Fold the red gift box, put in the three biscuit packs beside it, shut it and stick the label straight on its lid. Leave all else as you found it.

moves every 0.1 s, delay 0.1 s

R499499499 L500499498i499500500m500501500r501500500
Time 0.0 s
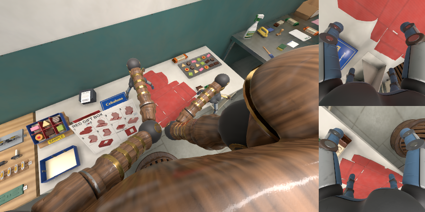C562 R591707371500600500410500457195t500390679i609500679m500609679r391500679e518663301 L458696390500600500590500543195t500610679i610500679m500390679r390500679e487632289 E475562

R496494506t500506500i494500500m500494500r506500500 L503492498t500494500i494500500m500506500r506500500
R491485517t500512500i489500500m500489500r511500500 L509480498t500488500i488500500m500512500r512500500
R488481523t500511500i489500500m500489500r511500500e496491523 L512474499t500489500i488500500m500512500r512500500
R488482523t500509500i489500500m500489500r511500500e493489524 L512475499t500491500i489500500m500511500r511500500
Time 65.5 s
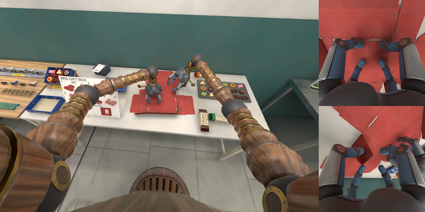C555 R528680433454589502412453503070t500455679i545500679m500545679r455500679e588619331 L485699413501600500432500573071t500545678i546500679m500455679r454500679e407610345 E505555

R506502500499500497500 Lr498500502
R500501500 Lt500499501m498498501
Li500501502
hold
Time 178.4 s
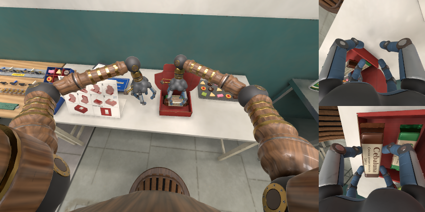C555 R528674387499595468574523564076t500452679i550500678m501548678r451500678e602601335 L472666387514599499401514505070t500545679i545500679m500456679r456500679e373595332 E505555

R500520502511500500500
R501522502510500500500
R500522501508500500500e502508495
R500520500506500500500
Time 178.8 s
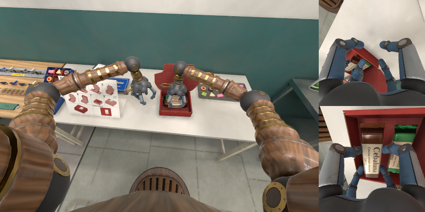C555 R528683389499598482574513566076t500452679i550500678m501548678r451500678e605605331 L472666387514599499401514505070t500545679i545500679m500456679r456500679e373595332 E505555

R501516500504500500500
R501511501503500500500
R501506504503500500500
R501502506
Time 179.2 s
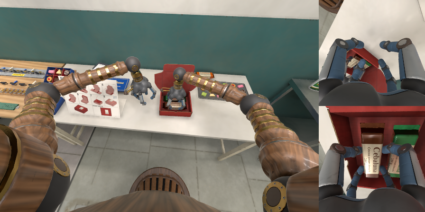C555 R528691390499599488574508567076t500452679i550500678m501548678r451500678e606608329 L472666387514599499401514505070t500545679i545500679m500456679r456500679e373595332 E505555

R501500508
R501499509
R501499507
R500499504
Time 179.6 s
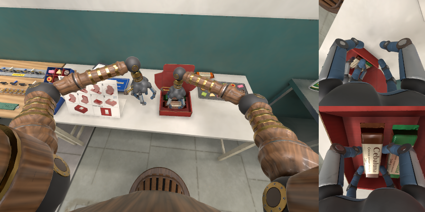C555 R528692394499599489574508567076t500452679i550500678m501548678r451500678e604608330 L472666387514599499401514505070t500545679i545500679m500456679r456500679e373595332 E505555

hold
R500498495498500500500
R500498489495500500500
R500498489494499500500
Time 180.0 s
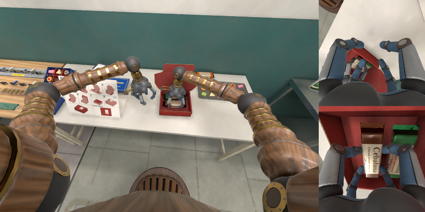C555 R528692394500599488574508567076t500452679i550500678m501548678r451500678e603608330 L472666387514599499401514505070t500545679i545500679m500456679r456500679e373595332 E505555

hold
hold
hold
hold
hold
